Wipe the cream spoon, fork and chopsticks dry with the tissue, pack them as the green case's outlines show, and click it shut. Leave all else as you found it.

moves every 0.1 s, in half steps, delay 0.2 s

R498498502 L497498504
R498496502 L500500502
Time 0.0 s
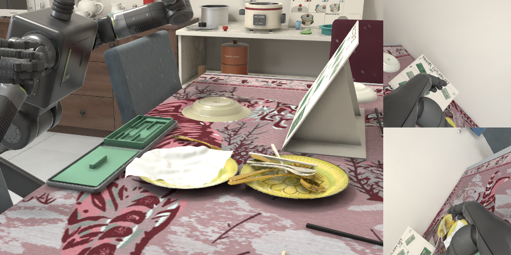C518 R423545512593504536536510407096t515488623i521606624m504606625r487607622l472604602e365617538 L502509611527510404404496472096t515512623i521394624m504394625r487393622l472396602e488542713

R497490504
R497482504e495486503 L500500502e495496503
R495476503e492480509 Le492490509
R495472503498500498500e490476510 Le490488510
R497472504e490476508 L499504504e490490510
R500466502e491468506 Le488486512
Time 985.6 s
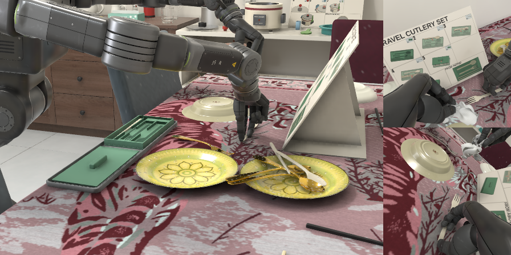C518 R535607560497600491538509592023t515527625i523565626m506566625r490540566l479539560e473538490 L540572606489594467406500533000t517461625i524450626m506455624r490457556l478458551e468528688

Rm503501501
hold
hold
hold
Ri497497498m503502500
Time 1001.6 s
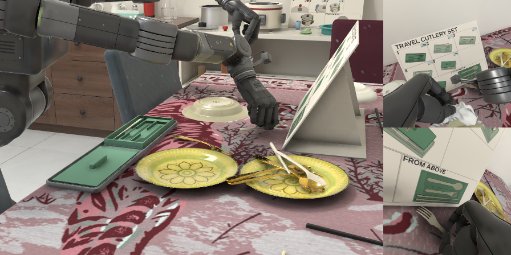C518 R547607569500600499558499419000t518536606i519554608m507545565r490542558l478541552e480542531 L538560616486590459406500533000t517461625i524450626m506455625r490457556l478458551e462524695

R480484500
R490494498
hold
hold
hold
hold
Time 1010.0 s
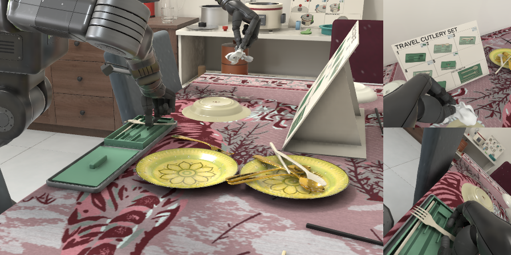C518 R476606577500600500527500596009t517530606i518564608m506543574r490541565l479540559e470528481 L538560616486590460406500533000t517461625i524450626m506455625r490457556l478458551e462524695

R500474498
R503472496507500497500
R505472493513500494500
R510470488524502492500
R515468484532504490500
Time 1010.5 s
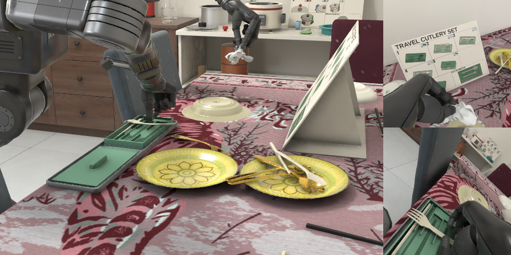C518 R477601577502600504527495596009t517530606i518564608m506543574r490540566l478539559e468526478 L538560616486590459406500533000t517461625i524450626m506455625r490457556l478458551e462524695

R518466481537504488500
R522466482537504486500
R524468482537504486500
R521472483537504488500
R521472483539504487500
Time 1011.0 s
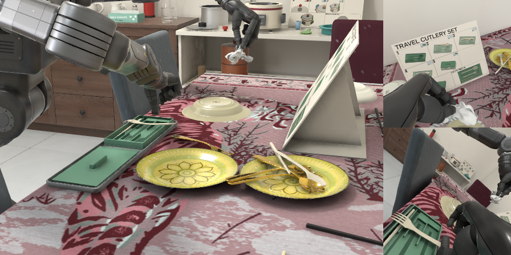C518 R483593573513593535527463589009t517530606i518564608m506543574r490540566l478539559e454532463 L538560616486590460406500533000t517461625i524450626m506455625r490457556l478458551e462524695

R519474485535502488500
R512484490522502492500
hold
hold
hold
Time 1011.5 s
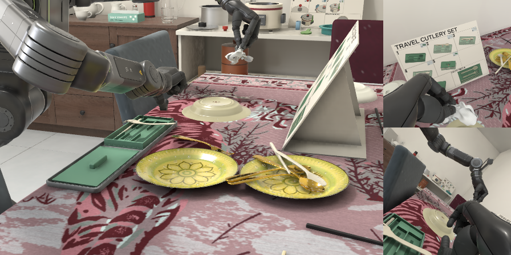C518 R487587571521581555525441577009t517530606i518564608m506543574r490540566l478539559e445538458 L538560616486590460406500533000t517461625i524450626m506455625r490457556l478458551e462524695

R498498500
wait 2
Ri500501501
Rt501496506i499506508m500500506
Rt500483516i500520516m499508528
Rt502469517i502533515m498535546
Rt500465510i505531508m498559542
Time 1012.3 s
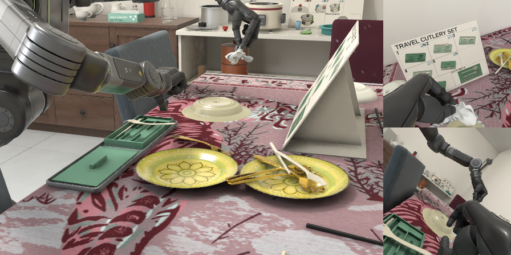C518 R487587571521581555525441577017t518525613i517572617m506543583r490540566l478539559e445538458 L538560616486590460406500533000t517461625i524450626m506455625r490457556l478458551e462524695

Rt499474502i504519501m501554523
Rt496487498i504507499m502529504
Rt497495499i503504499m502512500
hold
Rm500503500
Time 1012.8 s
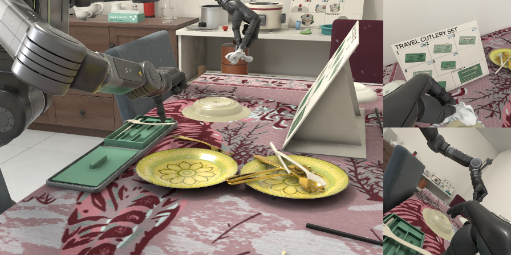C518 R487587571521581555525441577096t516489623i523604625m506603625r490540566l478539559e445538458 L538560616486590460406500533000t517461625i524450626m506455625r490457556l478458551e462524695

hold
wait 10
R498502500t500503501i500493501m500496500
R498506502t500508501i500488501m500491500
R496506501t500511501i500486501m500488500
R496506501t500512500i500488500m500488500
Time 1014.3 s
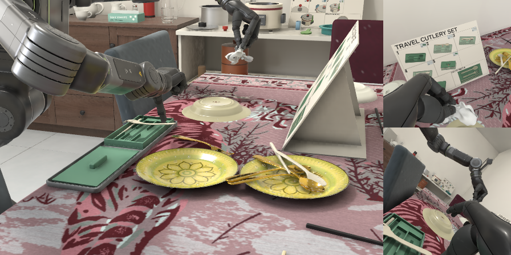C518 R487588571521581555525441577094t515491624i524599625m506602625r490540566l478539559e444539458 L538560616486590460406500533000t517461625i524450626m506455625r490457556l478458551e462524695

R496506499t500511500i500488500m500488500
R498508500t500512500i500489500m500488500
R498508500500498498500t500514500i500488500m500488500
R498506502t500512500i500488500m500488500
R496506501t500511500i500488500m500488500
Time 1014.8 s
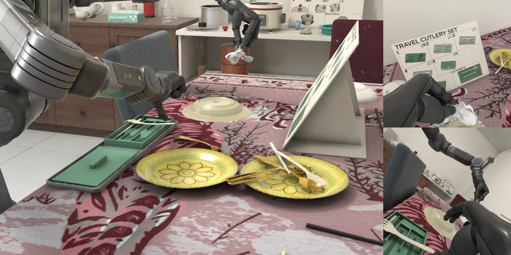C518 R487590571521581555525441577056t515510624i524580626m506583625r490540566l478539559e444540458 L538560616486590460406500533000t517461625i524450626m506455625r490457556l478458551e462524695

R496508501t500510500i500488500m500488500
R496506499t500509500i500494500m500489500
R498506500t500509500i500496500m500495500
R498506500t500503500m500496500
R498506502t500504500
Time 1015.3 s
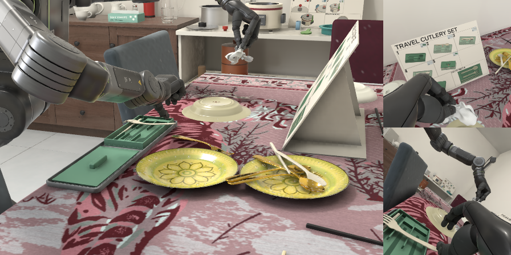C518 R486593572521581555524441577026t515525624i524566626m506566625r490540566l478539559e444542459 L538560616486590460406500533000t517461625i524450626m506455625r490457556l478458551e462524695

Rt500502499i500498499m500498499
Rt500507499i499496499m500496499r500500497l501501498
Rt500501500i500501500m501500500r500500501l501500500
R496500499i500501501m500501501r500500501
hold
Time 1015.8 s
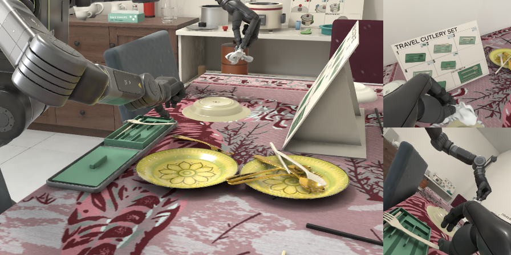C518 R486594572521581555524441577016t515531624i523562625m506562625r490540564l479540558e444543459 L538560616486590460406500533000t517461625i524450626m506455625r490457556l478458551e462524695

R498498500
R498504500
R498518500
R498526500
R498526502
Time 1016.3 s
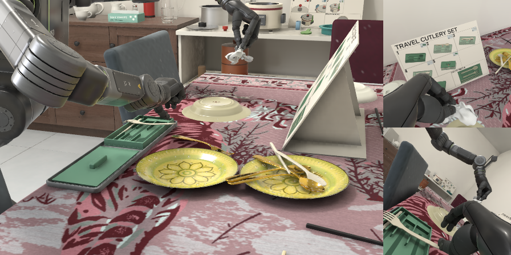C518 R486596572521581555524441577020t515529624i524564626m506564625r490540566l479539559e444544459 L538560616486590460406500533000t517461625i524450626m506455625r490457556l478458551e462524695

R498522502
R498518500
R498514500
R498512500
R498508500
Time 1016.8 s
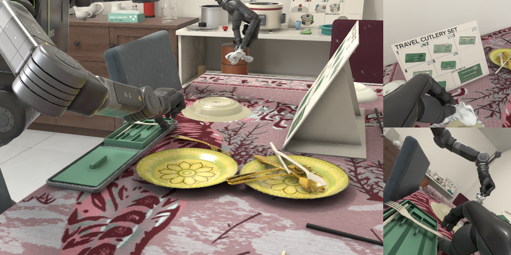C518 R486602572521581555524441577020t515529624i524564626m506564625r490540566l479539559e443548460 L538560616486590460406500533000t517461625i524450626m506455625r490457556l478458551e462524695

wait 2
Rt500495502
hold
Rt500494502
Rt500498501i500495500m500497500
Rt500503501i500493500m500495500
Rt500503500i500493499m500494499
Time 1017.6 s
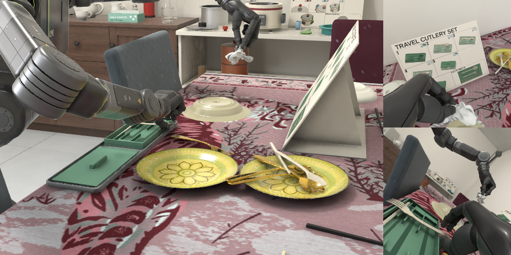C518 R486602572522581555524441577016t515533624i524564626m506564626r490540566l479539559e443548460 L538560616486590460406500533000t517461625i524450626m506455625r490457556l478458551e462524694

Rt500503500i500493499m500494499
Rt500504500i500494500m500495500
Ri500497500m500496500
Rt500498500i500501499m500495500
Rt500500499i500499499m500499500
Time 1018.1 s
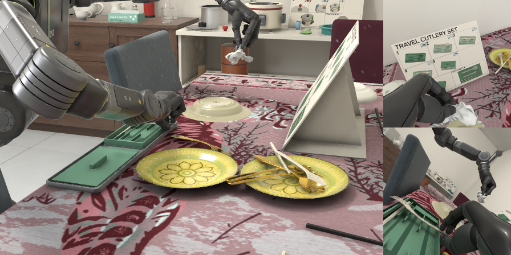C518 R486603572521581555524441577003t515538625i524555626m506556625r490540566l479539559e443549460 L538560616486590460406500533000t517461625i524450626m506455625r490457556l478458551e462524695

Rt500508497i499493498m500498498r500500499
Rr500500497l500500498
hold
Rt501508498i498493498m500496499r500500497l500500497
Rt501509498i498492498r500500497
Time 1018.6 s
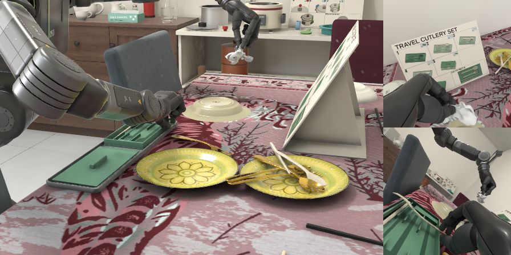C518 R486603572522581555524441577001t515539624i525554626m506555625r490540564l479539558e443549460 L538560616486590460406500533000t517461625i524450626m506455625r490457556l478458551e462524695

Rt502509497i498492497m499495498l501501498
Rt502511496i498491496r500501498l501501498
Rt502512496i497491496m499494497r500501498l500501498
hold
Rt502513495i497490496m500494497r500501498l500500498
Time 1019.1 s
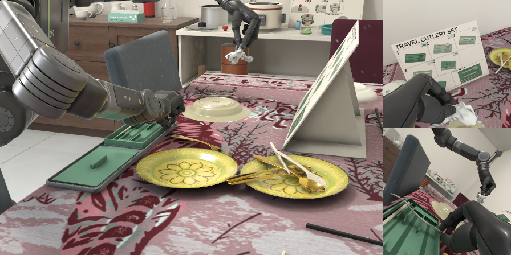C518 R486603572522581555524441577000t515540624i525554626m506555625r490540561l479540555e443549460 L538560616486590460406500533000t517461625i524450626m506455625r490457556l478458551e462524695

R498496500t503514495i497489496m500493497r500501498l500501498
R498490500
R498484500t503514495i497488496r500501498l500501498
R498478500
R498474500
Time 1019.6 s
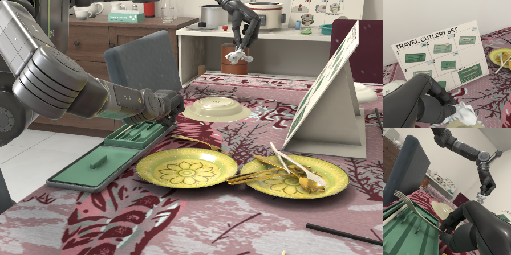C518 R486602572521581555524441577000t515542624i523553626m506554625r490542558l478541552e443548460 L538560616486590460406500533000t517461625i524450626m506455625r490457556l478458551e462524695

R498470500i498490496m499493496r499501499
R498464500
R500462500
R498470500
hold
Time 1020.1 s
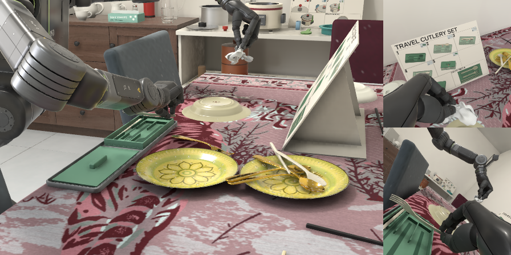C518 R486594572522581555524441577000t515541624i524552626m506554625r490543556l478541551e444543459 L538560616486590460406500533000t517461625i524450626m506455625r490457556l478458551e462524695

hold
hold
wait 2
R500498502
hold
hold
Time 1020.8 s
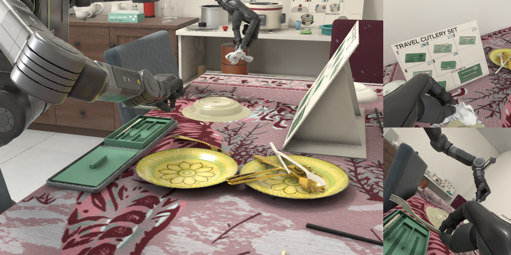C518 R486592572521581555524441577000t515541624i524552626m506554625r489543556l478541551e444542458 L538560616486590460406500533000t517461625i524450626m506455625r490457556l478458551e462524695

hold
R517496497489510506500
R538492495479518515500
R546488494474522518500
R548490494473524517500
R548490494473524517500
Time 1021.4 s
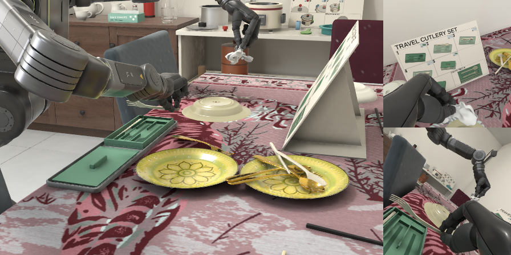C518 R491591571520587545534450580000t515541624i524552626m506554625r489543556l478541551e448539460 L538560616486590460406500533000t517461625i524450626m506455625r490457556l478458551e462524695

R548490494475522516500
R548490492475522516500
R548492492473524517500
R548494490473524517500
R549496488474522518500e545462545
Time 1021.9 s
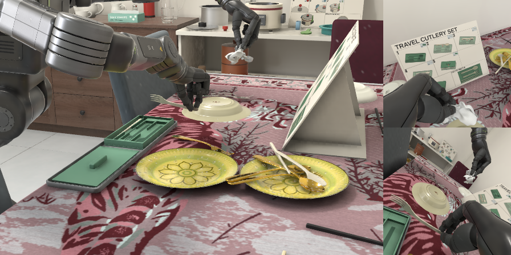C518 R504590568512597520557477579000t515541624i524552626m506554625r489543556l478541551e459531468 L538560616486590460406500533000t517461625i524450626m506455625r490457556l478458551e462524695

R549498486476522520500
R551500485478522522500
R550504484479520525500
R548506482481520527500
R548506480481520525500
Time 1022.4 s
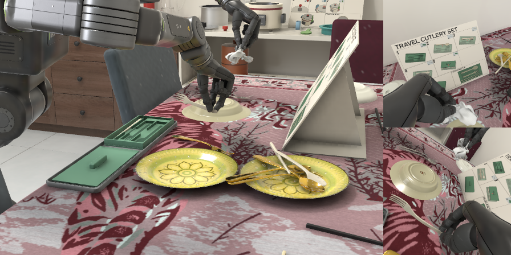C518 R517590564494600497574506567000t515541624i524552626m506554625r489543556l478541551e469524480 L538560616486590460406500533000t517461625i524450626m506455625r490457556l478458551e462525695

R553508479479520525500
R553510479479520527500
R551514479481520525500
R544518481482518523500
R535524484482516521500
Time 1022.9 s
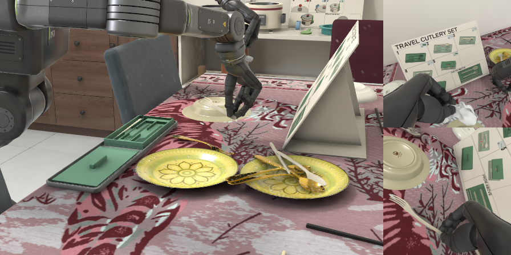C518 R529593558468593483579536549000t515541624i524552626m506554625r489543556l478541551e477523496 L538560616486590460406500533000t517461625i524450626m506455625r490457556l478458551e462525695

R520530489490510512500
R509536494e505516527
R503536494
R501536496
R498530498
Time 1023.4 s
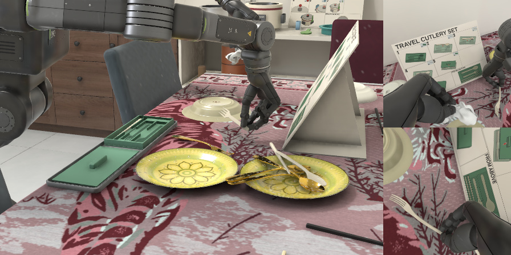C518 R536601555455586478578550538000t515541624i524552626m506554625r489543556l478541551e481528507 L538560616486590459406500533000t517461625i524450626m506455625r490457556l478458551e462524695

R498520500
hold
hold
hold
hold
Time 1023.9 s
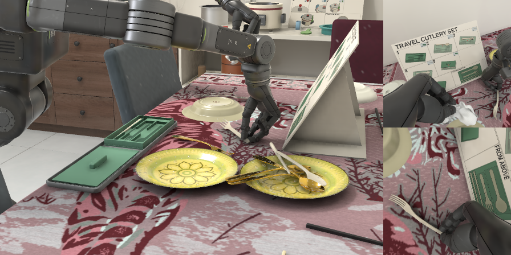C518 R536607555455587478578550538000t515541624i524552626m506554625r489543556l478541551e480531508 L538560616486590460406500533000t517461625i524450626m506455625r490457556l478458551e462524695

hold
R498498498
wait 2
Rt501507498i499495498m500496498
Rt500501500i500499500m500499500
Rt500499500i500501500m500501500
Rt500499500i500502500m500502500
Rt500499500i500503500m500503500
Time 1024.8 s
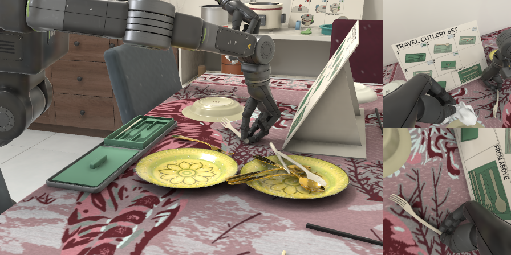C518 R536606555455587478578550538000t514539624i524552626m506554625r489543556l478541551e480531508 L538560616486590460406500533000t517461625i524450626m506455625r490457556l478458551e462524695

Rt500498500i500504500m500503500
Rt501491499i500513500m500509500r500499502l500500502
Rt501489500i501518500m500513500r501497504l500499503
R498498498i500518499m501515501r500498506l501497504
Ri500515499m501513501r500499503l501498505
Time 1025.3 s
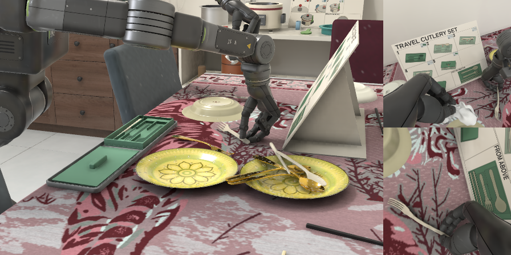C518 R536606555455587478578550538013t515532624i523560624m506560624r490542558l478541553e480531508 L538560616486590460406500533000t517461625i524450626m506455625r490457556l478458551e462524695

Ri499512500m501511501r500500502l500500503
Ri500509501m501510502r500500502l500500503
Ri500506502
R498504498i501504502m500508503r500500502l501500502
Ri501504503m500508503r500500502
R496502497m500508503r500500502
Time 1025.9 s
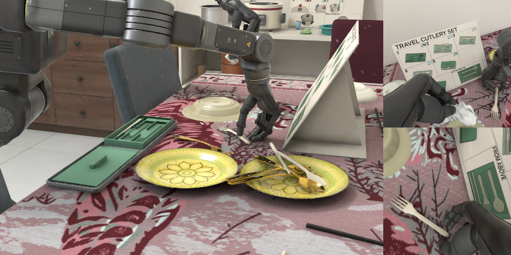C518 R536605555456587478578549538026t515527624i523569623m506568624r490540564l478539558e480530508 L538560616486590460406500533000t517461625i524450626m506455625r490457556l478458551e462524695

Ri502504503m500508503r500500502l500500501
R496502497m500507503
R496502499
R494502499i501504502m500505503
Ri501503501
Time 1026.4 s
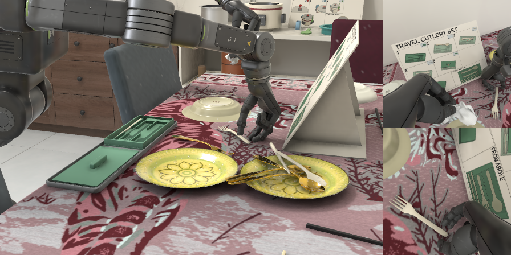C518 R536605555456587478578549538027t515527624i524568626m506570626r490540566l478539560e480530508 L538560616486590460406500533000t517461625i524450626m506455625r490457556l478458551e462524695

Rm501503502
Ri501502500
Rm501502501
Ri501501500
R494502499500500502500m500502500
R496492499i500501500m500502500
R498478502m500501500
R500458500i499499499m500499499
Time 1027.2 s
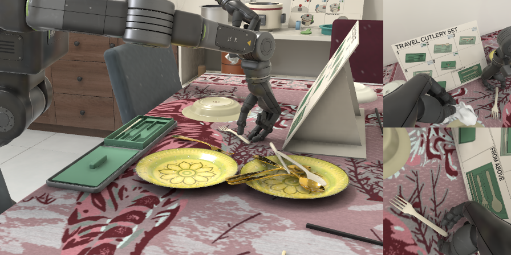C518 R536604555455587478578550538028t515527624i525569626m507571626r490540566l478539560e481530507 L538560616486590460406500533000t517461625i524450626m506455625r490457556l478458551e462524695

R500444500i499498499m500496499
R496446497i499498499m500496499
R494456497502496498500
R494466497507484495500i500499500m500498500
R494472497511472494500e492488474
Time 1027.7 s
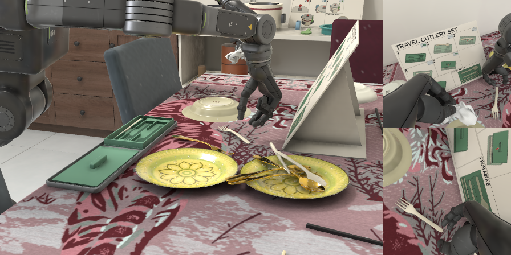C518 R536593555456587478578549539025t515527624i523567625m507567625r490540566l478539560e480524505 L538560616486590459406500533000t517461625i524450626m506455625r490457556l478458551e462524695

R492480497514468492500
R492484497514468490500
R491488494516468491500
R491490494516466493500
R491492494514466492500
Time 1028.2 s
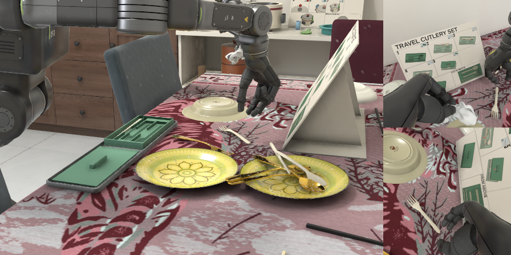C518 R535588555469592478567538564024t515527624i524566625m507566626r490540566l478539560e478523497 L538560616486590459406500533000t517461625i524450626m506455625r490457556l478458551e462524695

R491496496514466492500
R489498494514468492500
R489500494516468491500
R491500494516468491500e489516480
R493500495514466492500e490514486
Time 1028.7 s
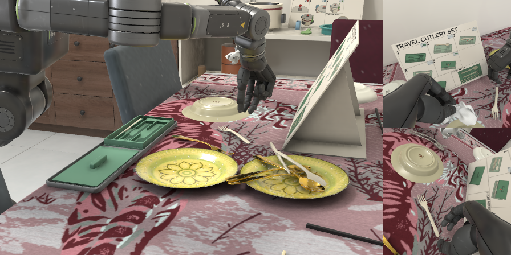C518 R534588554482597483546524585024t515527624i524566625m507566626r490540566l478539560e475528490 L538560616486590460406500533000t517461625i524450626m506455625r490457556l478458551e462524695

R493500495514466492500e494518491
R492500497516468493500e494522491
R493502495516468493500
R493502495514466490500
R491500494514466490500
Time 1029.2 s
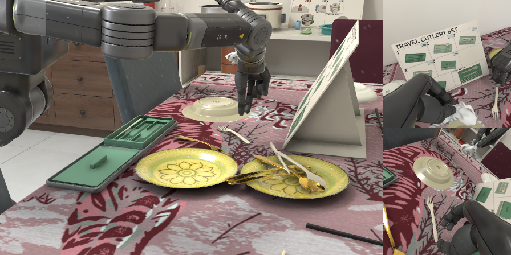C518 R533588553494599492520509598024t515527624i524566625m507566626r490540566l478539560e472532487 L538560616486590460406500533000t517461625i524450626m506455625r490457556l478458551e462525695

R493500495514468492500
R494500497509480496500
hold
hold
hold
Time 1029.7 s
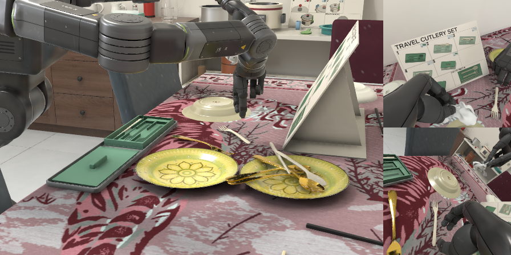C518 R532589553500600500498500600024t515527624i524566625m507566626r490540566l478539560e471536486 L538560616486590460406500533000t517461625i524450626m506455625r490457556l478458551e462525695

Rt500499501i500502501m500500499
Rt499491502i499512503m499492494
Rt499477502i497525502m498479476
Rt500467499i495531499m499478460
Rt501470497i493527496m500487459
Rt501481496i498516496m500498477
Ri496506498m501499491
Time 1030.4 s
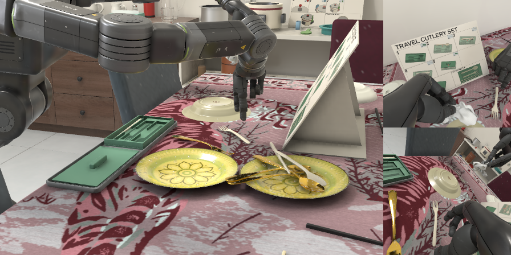C518 R532589553500600500499500600054t515501626i520595627m505544593r490540566l478539560e471536486 L538560616486590460406500533000t517461625i524450626m506455625r490457556l478458551e462525695

Ri498503499m501500495
Rm501500496
hold
hold
R497506506500516500500t500510501i500496501
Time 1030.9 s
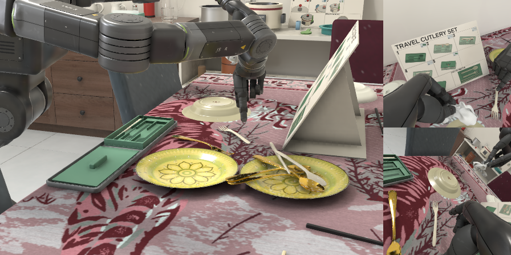C518 R532589553500600500499500600072t515488623i515605624m506543575r490540566l478539560e471536486 L538560616486590460406500533000t517461625i524450626m506455625r490457556l478458551e462525695

R496514511500532500500t500515502i500491502
R493518515500540500500t500515499i500488501
R495516517500540500500t500512493i500492500e491492484
R495514517500538498500t500512485i500496498
R495514515500538498500t501511485i500494491
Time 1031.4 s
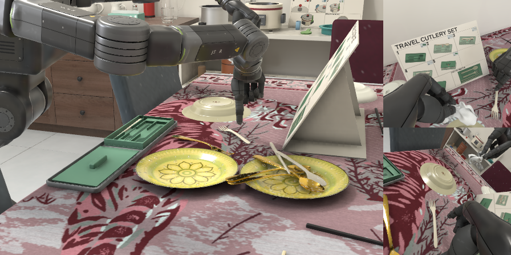C518 R531592555500600500521500598050t515503624i515592627m506543574r490540566l478539560e469536482 L538560616486590460406500533000t517461625i524450626m506455625r490457556l478458551e462524695

R495518515500540500500t501510489i500490485
R495516515500540500500t501512495i500489484
R495516517500538500500t501514498i501490489
R495516517500540500500i501490495
R495516517500540498500i501491499
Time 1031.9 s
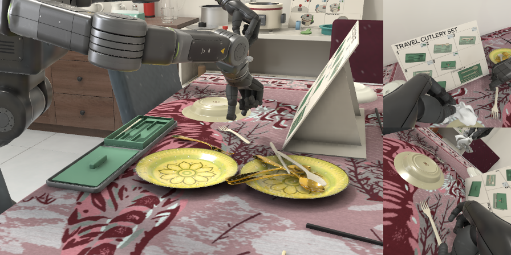C518 R531597560500600500553500585025t517521607i516578610m506543574r490540566l478539560e469534481 L538560616486590460406500533000t517461625i524450626m506455625r490457556l478458551e462524695

R495516517500540498500t501500500i501495500
R495516517502540500500t499494499i500499499m500500499r500500499l500500499
R495518515500540500500t499494500i500498500m500501500r500499500l501500500
R495516515500540500500t500501500i501495500m500500501r500499500e510516522
R495514515500536500500t501503500i501496500m500500501r500500501e510516524
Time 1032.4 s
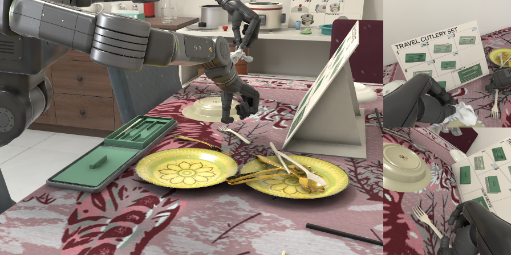C518 R530602564500600500580500561015t517526606i517569607m506543574r490540566l478539559e470537484 L538560616486590460406500533000t517461625i524450626m506455625r490457556l478458551e462524695

R496510509500524500500t501504500i501497500r500501500e507512518
R497502504t500500499m500500499
Rt500504498i500495498m500500497r500501498l500500498
Rt500502500i499499500m500500499r499500500l499500500
Rt500502500i500497499r500500499l500500499
